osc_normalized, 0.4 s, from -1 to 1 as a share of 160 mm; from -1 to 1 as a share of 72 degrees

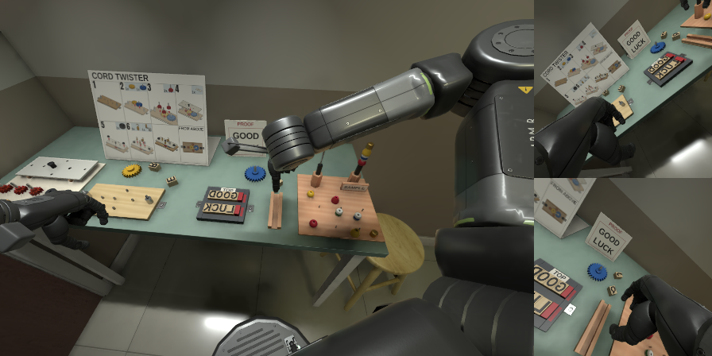R 413 -183 137, 0 0 -100, 90 -43 0, 31, tips 15 15 124, 15 77 125, 7 44 74, -10 40 66, -21 39 60. L 396 240 146, 0 0 -100, -88 48 0, 24, tips 16 -20 124, 16 -73 125, 6 -43 74, -10 -40 66, -21 -39 59. Base. Head -20 45. Camera 82 -28 525, 64 -24 -73, -35 -94 1

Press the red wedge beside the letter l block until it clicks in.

[0.079, 0.487, -0.262, 0.000, 0.000, 0.000, 0.49, 0.000, 0.016, 0.000, 0.000, -0.038, 0.000, 0.000, 0.000, 0.000, 0.000, 0.000, 0.000, 0.000, 0.000, 0.000, 0.004, 0.004, -0.002, 0.000, 0.000, 0.000, 0.50, 0.000, 0.000, 0.000, 0.000, 0.000, 0.000, 0.000, 0.000, 0.000, 0.000, 0.000, 0.000, 0.000, 0.000, 0.000, 0.000, 0.000, 0.000, 0.000, 0.000]
